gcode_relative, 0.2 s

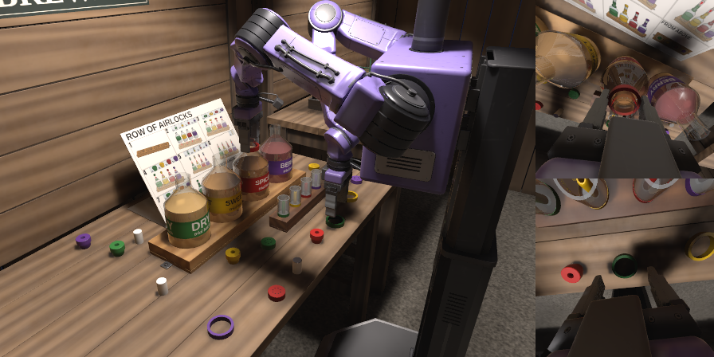R 228 -61 63, 0 0 -100, -9 -100 0, 78. L 507 -65 205, 0 0 -100, 4 -100 0, 54. Base. Camera -14 917 671, 38 -80 -46, -91 -42 -1

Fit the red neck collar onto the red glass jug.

T2 G91 G1 X-0.1 Y-0.1 Z-3.0 A0.0 B0.0 C0.0 S44.2
